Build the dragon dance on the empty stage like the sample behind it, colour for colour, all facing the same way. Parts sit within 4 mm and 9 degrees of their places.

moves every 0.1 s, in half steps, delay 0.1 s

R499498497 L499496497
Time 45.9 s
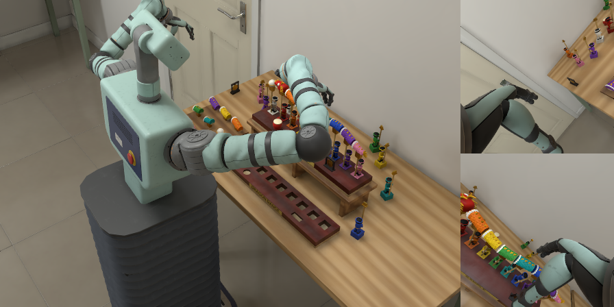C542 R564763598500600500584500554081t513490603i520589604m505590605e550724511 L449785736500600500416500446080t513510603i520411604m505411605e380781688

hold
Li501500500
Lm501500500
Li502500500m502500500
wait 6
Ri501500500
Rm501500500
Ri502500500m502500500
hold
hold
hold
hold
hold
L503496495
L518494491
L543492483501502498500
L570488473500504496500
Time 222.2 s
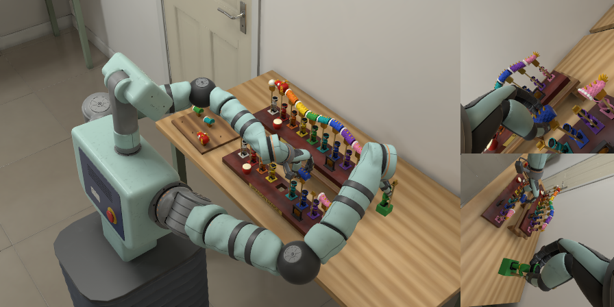C542 R599754500549587492489515598012t513528603i520551604m505553605e536738433 L555798562514598511422518440019t512478604i520446605m505445605e477747596

hold
hold
hold
hold
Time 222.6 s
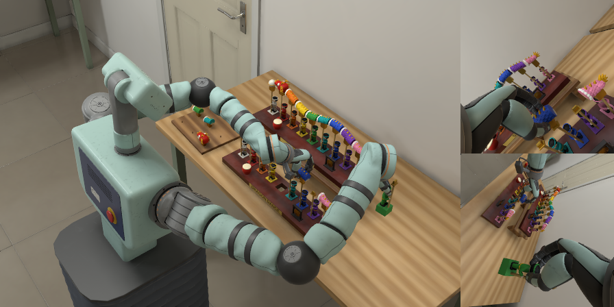C542 R598754500549587492489515598012t513528603i520551604m505553605e536738433 L554798562515598512422519440019t512478604i520446605m505445605e477746596

L496492500
L494488499
L495490502499498497500
L497492503498496495500
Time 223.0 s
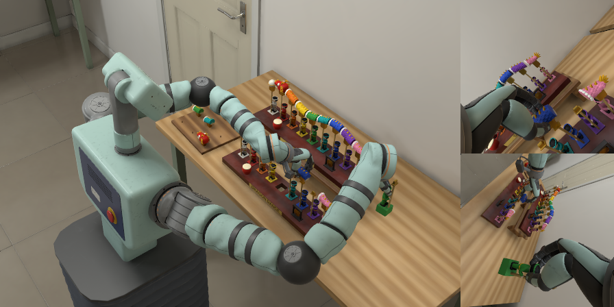C542 R599754500549587492489515598012t513528603i520551604m505553605e536738433 L554797562515598511423519439019t512478604i520446605m505445605e477746597

hold
hold
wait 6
L496500500t502490498m500505498
L496502498
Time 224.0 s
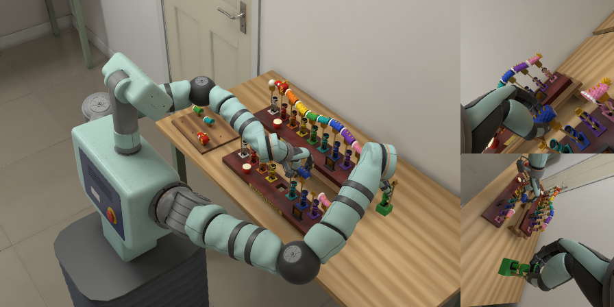C542 R598754500549587492489515598012t513528603i520551604m505553605e536738433 L554796563517598511424520438019t512478604i520446605m505445605e477746597

L498502499499502502500
L497504501
L497504503
L496504500
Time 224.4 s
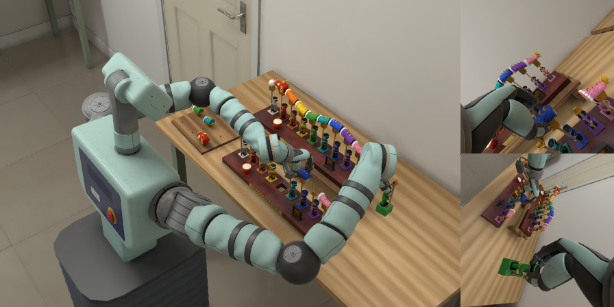C542 R599754500549587492489515598012t513528603i520551604m505553605e536738433 L554798562516598511423519439019t513478604i520446605m505446605e477747597

L496506500
L496508500
L497504501
L497500501
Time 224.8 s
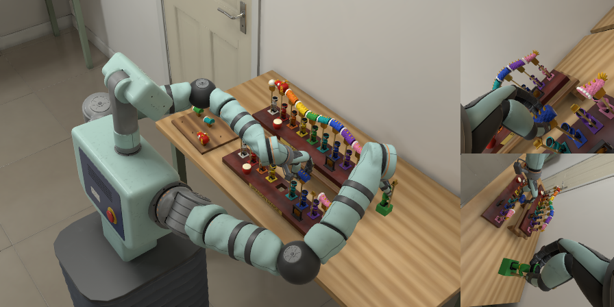C542 R598754500549587492489515598012t513528603i520551604m505553605e536738433 L554800562516598511423519439019t513478604i520446605m505446605e477748597

hold
hold
R495494502 Lt501490498m500504499
R492480507 Lt500495499i499502499m500502499
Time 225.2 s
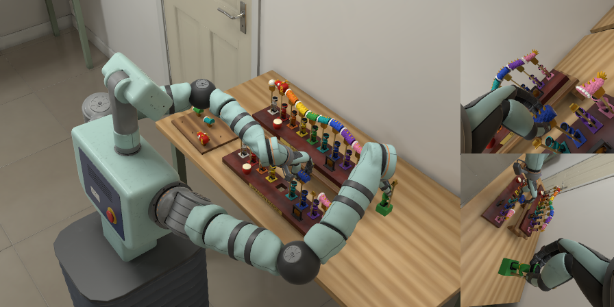C542 R598754500549587492489515598012t513528603i520551604m505553605e536738433 L554800562516598511423519439019t513478604i520446605m505446605e477748597

R489462515501502498500 L496498500t500501500i500499500m499500500
R482438534500506496500 Lm500499500
R472420555500514496500 Lt500502500i500499500m500498500
R463422580502528496500 L495488502t500502500i500498500m500498500
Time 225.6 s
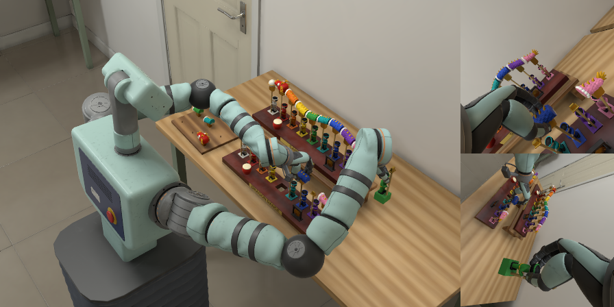C542 R595742507550586489495515599012t513528603i520551604m505553605e540736440 L554800562516598511423519439022t513480604i520445605m505444605e477748597

R458434600501540494500 L491474500t500503500i500496500m500497500
R455458607501550494500 L485460504t500508500i500490500m500490500
R453480611502558496500 L476454513t500508500i500490500m500490500
R453496611502562496500 L458458542497502503500m500492500
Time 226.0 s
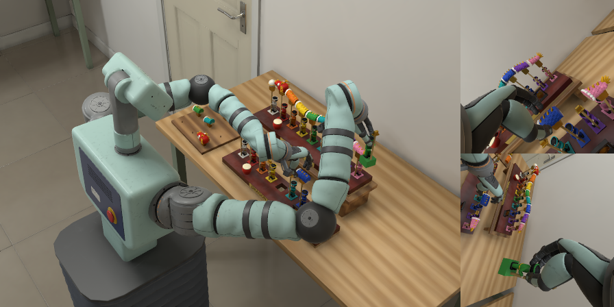C542 R586733530545584471532515593012t513528603i520551604m505553605e547729460 L552793564516598511423519439037t513486604i520436605m505436605e476744600

R451506612502564496500 L439466575496502505500
R443512610502562496500 L427480601497502505500
R433516608501560498500 L422492612497502507500
R423518601503556499500 L419500613497502507500
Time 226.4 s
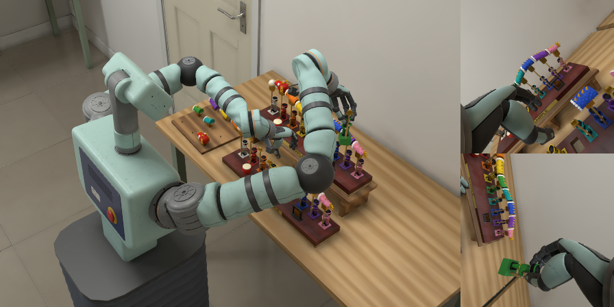C542 R576736551531583454568514572012t513528603i520551604m505553605e547720481 L539789581513599508422515440043t513489604i520433605m505433605e467740616

R414518595503554499500 L420506611497502505500
R410524586504550500500 L422508612497500505500e398504578
R408536579506544501500 L421508613497500505500e389502568
R421566565506540501500 L422508612497502505500
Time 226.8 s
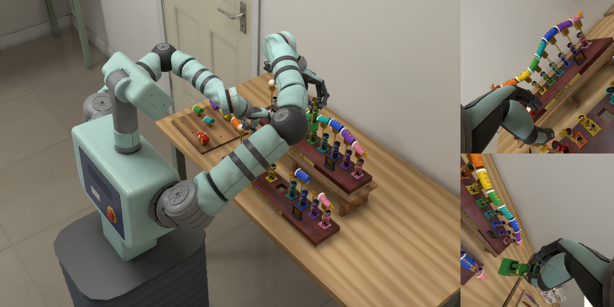C542 R554743574509584447592513536012t513528603i520551604m505553605e531707514 L520791609509599505420510441043t513489604i520433605m505433605e439741640

R438594553506536501500 L425508611497502505500
R456616537504528502500e484556563 L426512611499500506500
R471628524504522502500e500570548 L426508611499500506500
R483632514504520500500e504574539 L427508610497502505500
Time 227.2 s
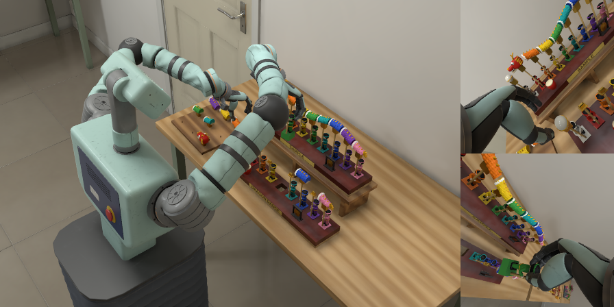C542 R543768584496585448598513514012t513528603i520551604m505553605e525717528 L502794634506600503419506441043t513489604i520433605m505433605e412742647

R490632507504518500500 L426508609498502504500
R494632504504514500500 L423510610500502504500
R496630500504512500500 L425514611497502505500
R499616497504510502500 L428524608497500505500
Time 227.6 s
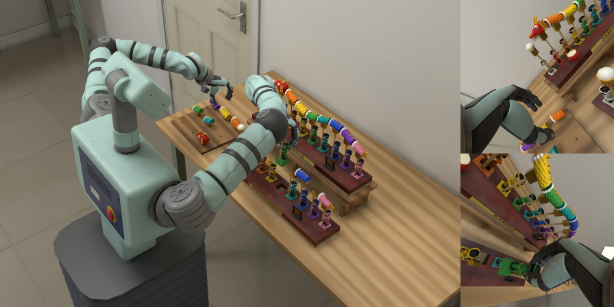C542 R541798586490586451599512502012t513528603i520551604m505553605e526734535 L486797659503600500418502443043t513489604i520433605m505433605e392740646

R503598497502508501500 L430538604499500506500
R503568497503504499500 L433556597500502504500
R502538496503502499500 L440570587498502504500
R500516496 L451576568498502504500
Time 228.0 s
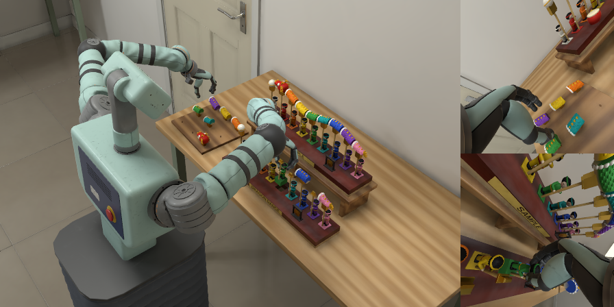C542 R542815586488587452599513498012t513528603i520551604m505553605e525745537 L471810682499600498418498443043t513489604i520433605m505433605e385743645

L466574546e515534507
L481556527501500503500e517526506
L490534511
L497514503
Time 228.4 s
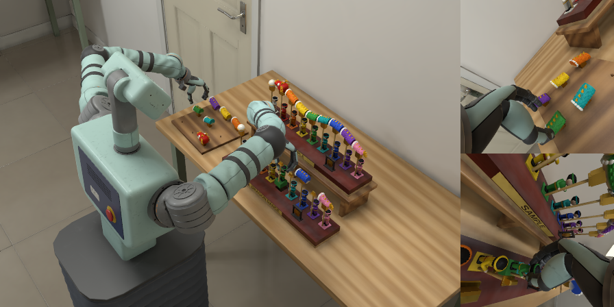C542 R542816586488587452599513498012t513528603i520551604m505553605e526746537 L465823690498600497417497444043t513489604i520433605m505433605e387749646

hold
hold
hold
hold
R500496496 L501496494
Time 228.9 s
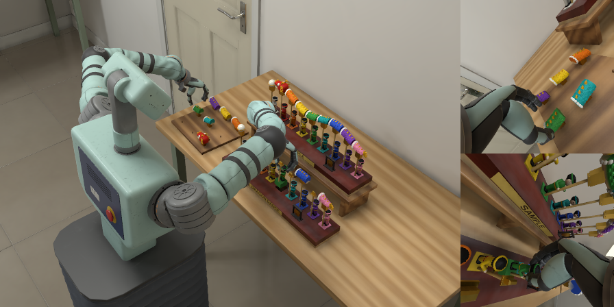C542 R542816586488587452599513498012t513528603i520551604m505553605e526746537 L465824690498600498417497444043t513489604i520433605m505433605e387749646

R501498494
L503494495
hold
L500496496
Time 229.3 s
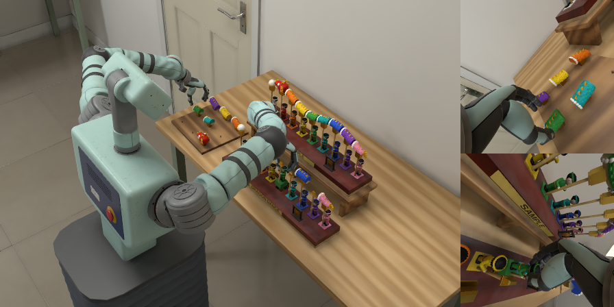C542 R542816585488587452599513498012t513528603i520551604m505553605e526746536 L466823689498600498417497444043t513489604i520433605m505433605e387749646

hold
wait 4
R500498496504500500500
R498500490512500497500
R497502488516502494500
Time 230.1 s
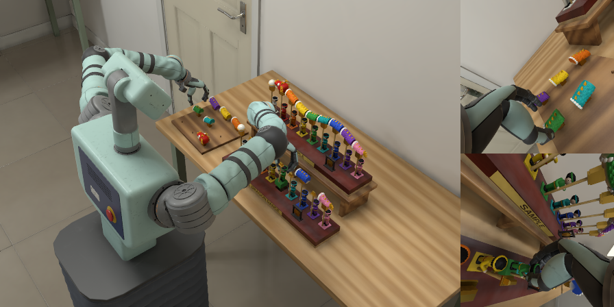C542 R542816585489589456599512499012t513528603i520551604m505553605e528745535 L466824689498600498417497444043t513489604i520433605m505433605e387749646

R495504487516502494500
R496504489
R500502496498500499500
R500504500489500499500
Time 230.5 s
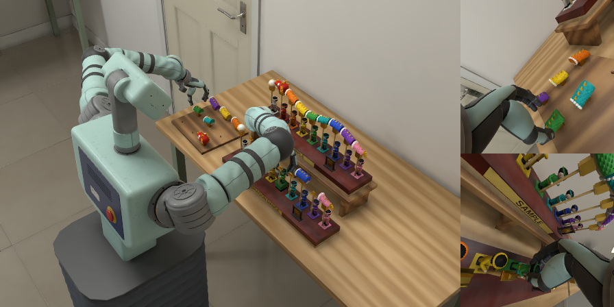C542 R541818584491592462600509498012t513528603i520551604m505553605e530744533 L466823689498600498417497444043t513489604i520433605m505433605e387749646

R498504499485500500500
R498504499487500500500
R501504503491500500500
R501506503495500502500
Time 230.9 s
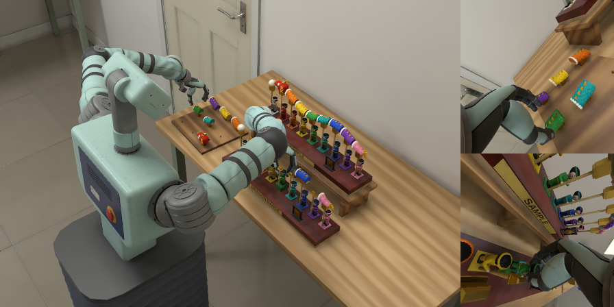C542 R541819585491588453600509497012t513528603i520551604m505553605e526747537 L466824689498600498417497444043t513489604i520433605m505433605e387749646

R501506503495500502500
R501506503496500500500
R499506502
R498508499500500500500
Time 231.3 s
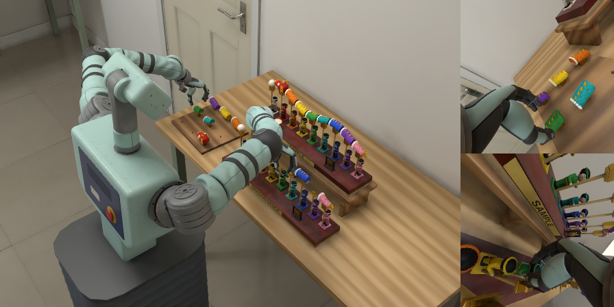C542 R542821586490586450599510497012t513528603i520551604m505553605e523751539 L466823689498600498417497444043t513489604i520433605m505433605e387749646

R499508497
R500506496
R500504496
hold
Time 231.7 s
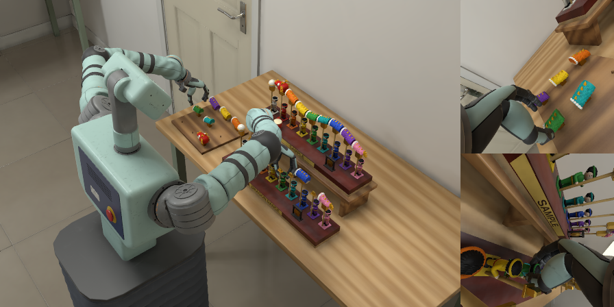C542 R542824586490586450599510497012t513528603i520551604m505553604e523752539 L466823689498600498417497444043t513489604i520433605m505433605e387749646

hold
Rt499505499i499499500m500495498 L498520495t500497500i500502500m500502500
R499500497t500502499m500498499 L498542495502502501500t500491500i500508500m500508500
Rt500499500i500501500m500501500 L498542495t500488500i500512500m500512500
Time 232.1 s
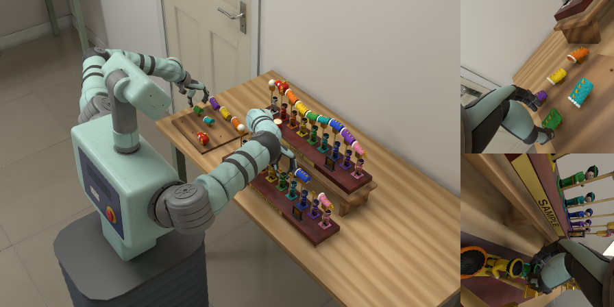C542 R542824586490586450599510497012t512528604i519551604m505553604e522753539 L465828689497600498417497444038t513486604i520435605m505435605e388751646

Rt500499500i501502500 L497530497t500499500i500501500m500501500
Rt500498500i501503500m500502500 L498516495t500495499i500502500m500502499
Rt500497500i500503500m500503500 Lt500498500i500504500m500504500
R500488500t500494500i500506500m500505500 Li500505500m500505500
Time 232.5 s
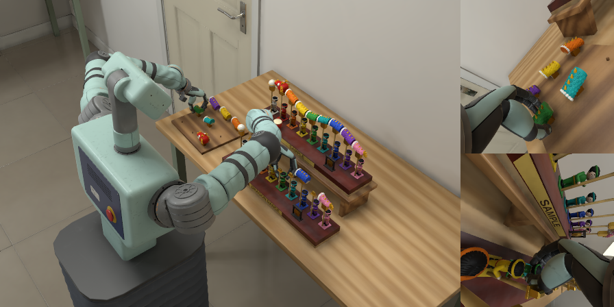C542 R542824586490586450599510497016t512526604i520553604m505555604e522753539 L465833689497600498417497445025t513479604i520442605m505441605e389754646

R502476505t500489501i500511501m500509501 Lt500497500i500504500m500505500
R505462513t500490501m500508501 Lt500499500i500501500m500500499
R511448514503500503500i500507501 Lt500494499i499502499m500502499
R522428499507500508500t500496500 Lt501490498i499504499m500503499
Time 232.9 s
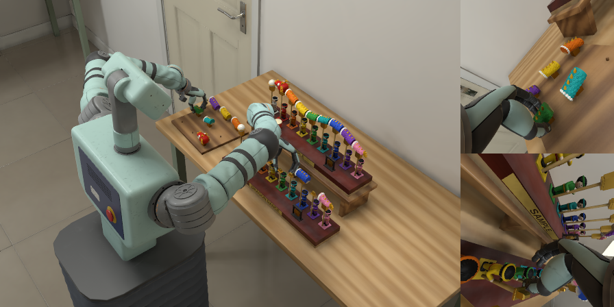C542 R543818588490586450599510497035t512516604i520563605m505564605e521751540 L465833689497600498417497444022t513479604i520444605m505444605e389754646

R532410478510500511500 L499492497m500504499
R535396452512500512500m501501500 L500478496t501490498i500505499m500505499
R534390432514498513500 L503456495i500506498m500506498
R530392417513496510500 L506422487
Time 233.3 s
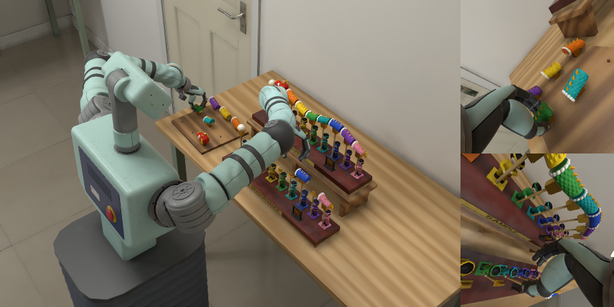C542 R550795581482589459598520500039t512514604i520565605m505565605e534732525 L465829689497600498417497444019t513477604i520445605m506444605e388752646

R527398409512496508500e548434392 L510394478i499506499
R523402403511496505500e538446383 L520378465500498500500t501489497i499505499
R523406398512494503500 L529376452
R523416392513492500500 L541388435
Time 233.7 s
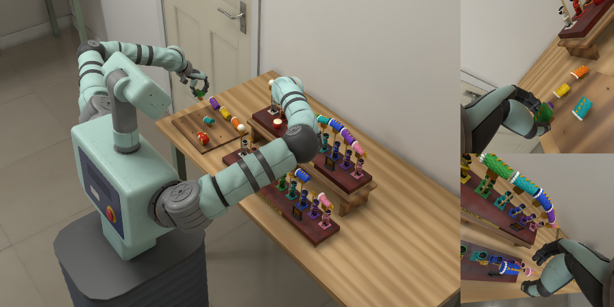C542 R556774560480592467597523506039t512514604i520565605m506565605e543718498 L469804682497600499417497444019t513477605i520446605m506445605e384740644

R524422390513490495500 L555406420
R526430386516488490500 L564430404499498502500
R526440382518488484500 L571452394
R526452378520488481500 L574468389e570494510
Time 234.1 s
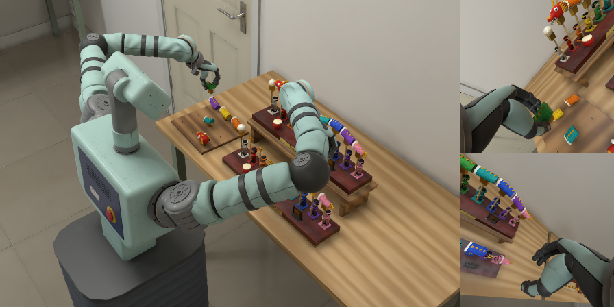C542 R562759536491597479598513517039t512514604i520565605m506565605e543714466 L483789662497600498418496443019t513477604i520446605m506445605e391736646

R526460378522486475500 L574476387e580494508
R525470379522488471500 L574480387498498499500e591494504
R521478384523490469500 L574482387e603492497
R516490399522490466500 L574480389
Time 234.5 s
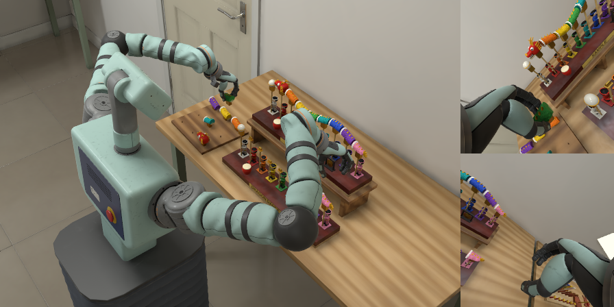C542 R568753513510599495596491526039t512514604i520565605m506565605e534719439 L499785640496600498419496442019t513477604i520446605m506445605e405735647

R511502419519492469500 L573482390
R506504448514496475500 L573482390499498497500
R502504472509498484500 L573486390
R498502490 L574496393
